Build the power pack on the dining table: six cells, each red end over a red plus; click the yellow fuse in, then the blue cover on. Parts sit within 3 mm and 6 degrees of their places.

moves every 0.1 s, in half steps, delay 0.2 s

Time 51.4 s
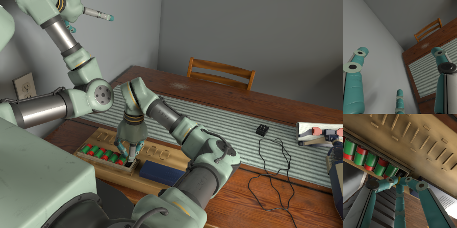C533 R480646407492600502595508469002t500487646i505503646m494504646e535604360 L437550469527531591594510469142t500582647i571459647m429459647e453592406

R503506497498504485500
R501506496
R501506496499502496500
R501504498
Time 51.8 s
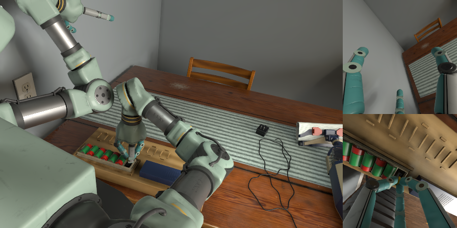C533 R480647406499600502595502468002t500487646i505503646m494504646e532606361 L437550469527531591594510469142t500582647i571459647m429459647e453592406

R501502498
R499500498
hold
hold
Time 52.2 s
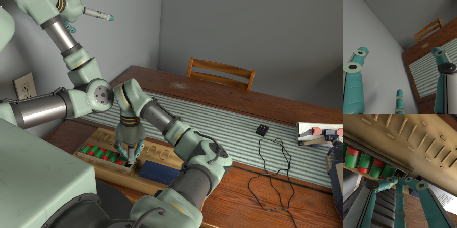C533 R480648406501600501594500467002t500487646i505503646m494504646e531606361 L437550469527531591594510469142t500582647i571459647m429459647e453592406

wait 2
Le477518514
Le460526523
Le450530529
Le448528528
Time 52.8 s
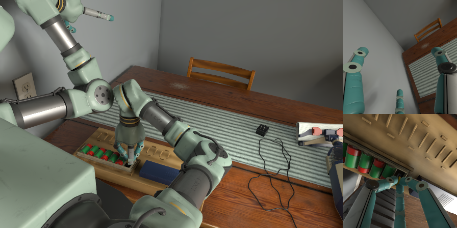C533 R480648406501600501594500467002t500487646i505503646m494504646e531606361 L437550469527531591594510469142t500582647i571459647m429459647e453593407

Le448524526
hold
hold
hold
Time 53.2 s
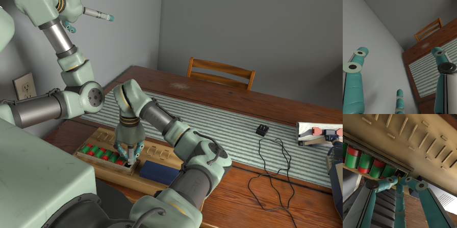C533 R480648406501600501594500467002t500487646i505503646m494504646e531606361 L437550469527531591594511469142t500582647i571459647m429459647e445597411

R501500496
R501502498
R501504498
R501504498e504496499
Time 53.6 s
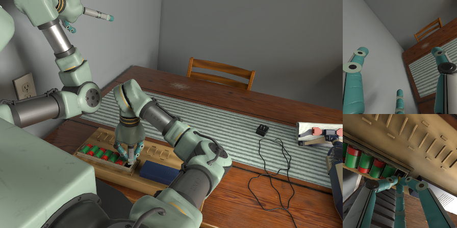C533 R480648406501600501594500467002t500487646i505503646m494504646e531606361 L437550469527531591594511469142t500582647i571459647m429459647e443597412

R501506498e506492500
R501506498e506492500
hold
hold
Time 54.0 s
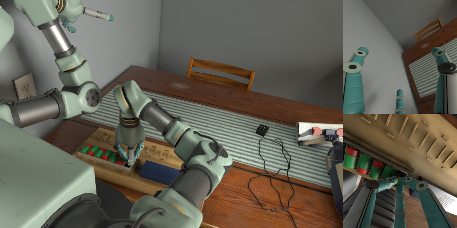C533 R480649406501600501594500467002t500487646i505503646m494504645e532606361 L437550469527531591594510469142t500582647i571459647m429459647e444597412

hold
R501500498t500507497i492495495m507496495
R501496498t500501500i499500500m501500500
Rt500498500i501501500m499501500
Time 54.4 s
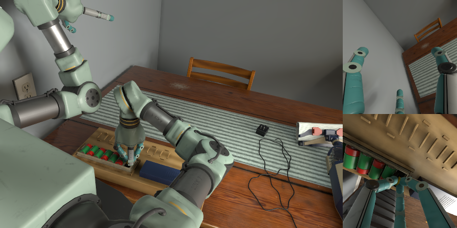C533 R480649406500600501594500467001t500487646i505503646m494504645e532605361 L437550469527531591594510469142t500582647i571459647m429459647e443597412

Rt500497500i502501500m498501500e502494501
Rt500496499i503501499m497501499
hold
Ri505502500m496502500
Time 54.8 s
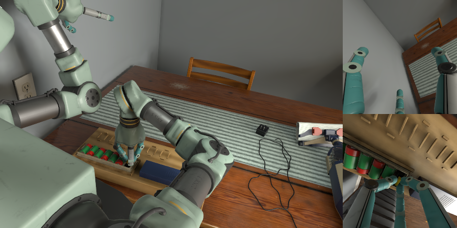C533 R480649406501600501594500467006t500484647i507505646m493505646e532605361 L437550469527531591594510469142t500582647i571459647m429459647e443597412

Rt500500501i505503501m496502501
Rt500501501
hold
hold
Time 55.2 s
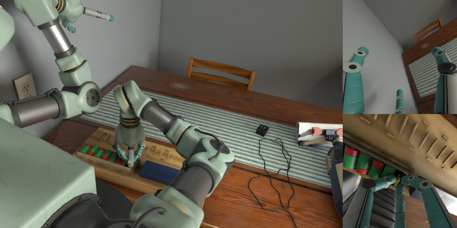C533 R480649406501600501594500467014t500482646i511507646m489507646e533604361 L437550469527531591594510469142t500582647i571459647m429459647e444597412

Rt500501500
hold
Ri501500500
Re504490501
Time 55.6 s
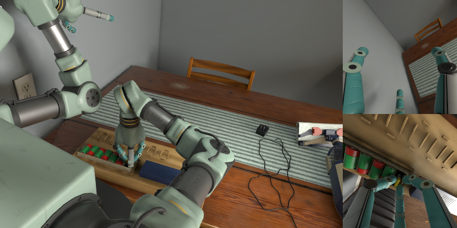C533 R480649406501600501594500467015t500483647i513508646m488507646e533604361 L437550469527531591594510469142t500582647i571459647m429459647e444597412

R501498498
R502498499
hold
hold
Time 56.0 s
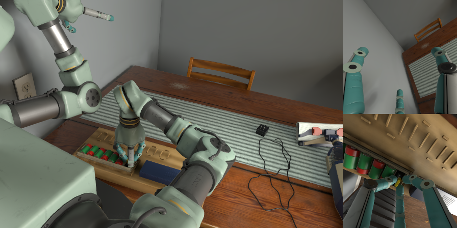C533 R480649406501600501594500467015t500483647i513508646m487507646e533603362 L437550469527531591594510469142t500582647i571459647m429459647e444597412

Rm499501500
hold
hold
R499496498e502494501
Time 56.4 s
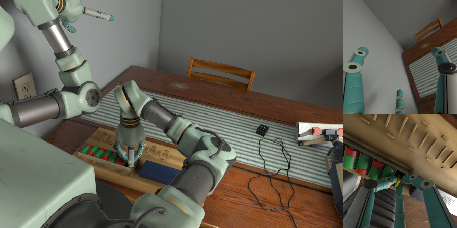C533 R480649406501600501594500467015t500483647i513508646m487507646e533602362 L437550469527531591594510469142t500582647i571459647m429459647e444597412

R499492498e503484503
R499488498e505478504
R501486498e506482502
R501486498e503482503
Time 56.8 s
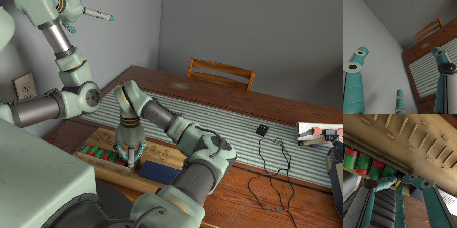C533 R480649406501600501594500467016t500483647i514508646m487508646e533601362 L437550469527531591594510469142t500582647i571459647m429459647e444597412

R501488498m499500501e504486501
R501490498e504486501
Ri501501500e502494501
hold
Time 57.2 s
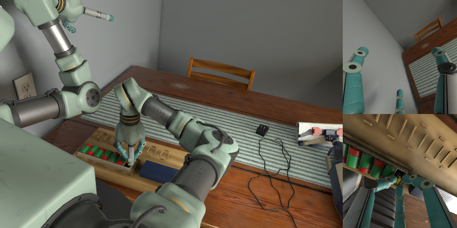C533 R480647407501600501594500467016t500483647i514508646m486508646e534598362 L437550469527531591594510469142t500582647i571459647m429459647e444597412

R499498496
hold
hold
R501490498
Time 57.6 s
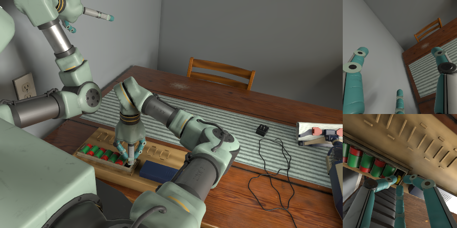C533 R480647406501600501594500467017t500483647i514508646m485508647e534597363 L437550469527531591594510469142t500582647i571459647m429459647e444597412

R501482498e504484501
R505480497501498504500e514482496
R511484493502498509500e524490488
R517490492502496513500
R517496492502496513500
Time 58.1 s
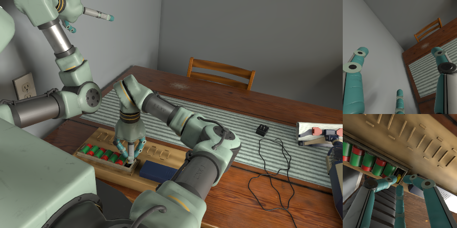C533 R480645406500600501594500467017t500483647i515509646m485508647e535595363 L437550469527531591594510469142t500582647i571459647m429459647e444597412

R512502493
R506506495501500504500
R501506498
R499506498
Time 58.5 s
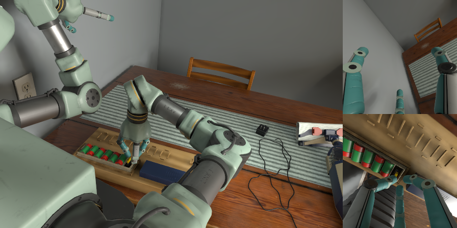C533 R483644406493600502595508469017t500483647i515509646m485508647e540596359 L437550469527531591594511469142t500582647i571459647m429459647e444597412

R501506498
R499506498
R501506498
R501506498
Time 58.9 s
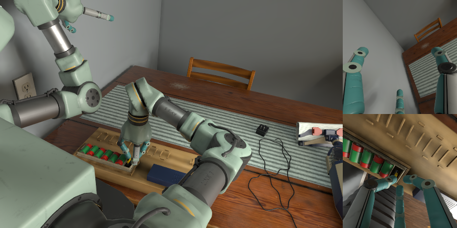C533 R483646405492600502595508469017t500483647i515509646m485508647e540597359 L437550469527531591594510469142t500582647i571459647m429459647e444597412

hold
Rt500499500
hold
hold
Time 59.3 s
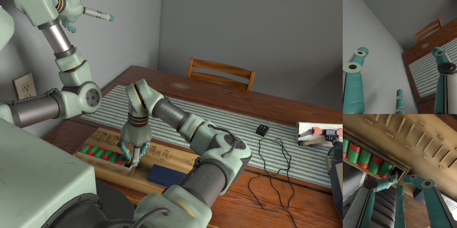C533 R483647406492600503595508469017t500484646i515509646m485508647e540598359 L437550469527531591594510469142t500582647i571459647m429459647e444597412

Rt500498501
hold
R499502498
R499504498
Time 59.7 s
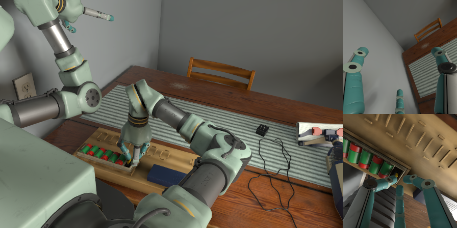C533 R483647406492600503595508469017t500484646i515509646m485508647e540598359 L437550469527531591594510469142t500582647i571459647m429459647e443597412

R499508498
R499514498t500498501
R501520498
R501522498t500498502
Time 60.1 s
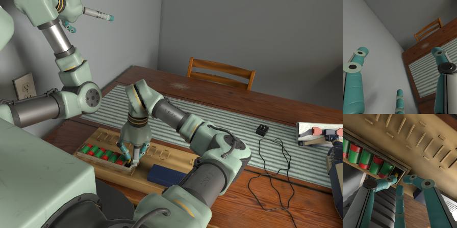C533 R483647406492600503595509469017t500484646i515509646m485508647e540598359 L437550469527531591594510469142t500582647i571459647m429459647e443597412

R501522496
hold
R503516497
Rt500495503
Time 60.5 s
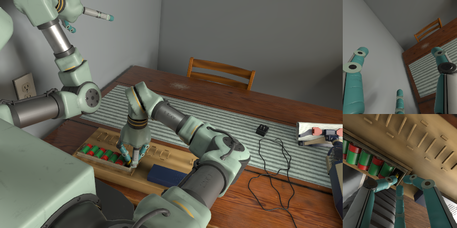C533 R482648406491600503595509469016t500485646i515509646m485508647e540599359 L437550469527531591594510469142t500582647i571459647m429459647e443597412

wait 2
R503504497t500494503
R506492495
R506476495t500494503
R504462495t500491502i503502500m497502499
